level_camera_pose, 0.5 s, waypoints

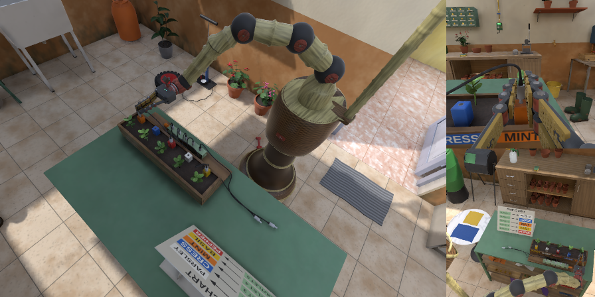R -318 757 685, -66 1 -75, -75 -3 66, 12. Base. Camera 920, 8 84 54, 100 -9 0
R421689421434501425425497566012 B500500500

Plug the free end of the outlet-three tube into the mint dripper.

R421693421434501425425497566000
